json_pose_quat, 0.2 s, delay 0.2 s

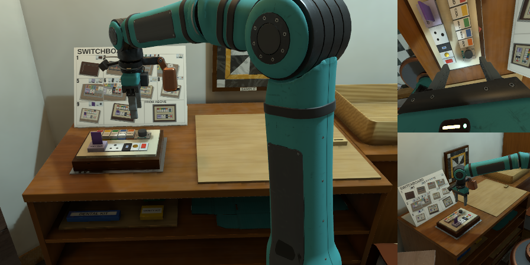R 512 447 929, 1 0 -100, 99 14 1, 71. Camera -379 145 1318, 88 11 -46, 12 -99 -1
{"arm": {"position": [0.512, 0.447, 0.929], "rotation": [0.003, 0.655, 0.756, 0.001], "gripper": 0.071}}

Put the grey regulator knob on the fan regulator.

{"arm": {"position": [0.459, 0.471, 0.975], "rotation": [0.002, 0.654, 0.756, 0.001], "gripper": 0.080}}
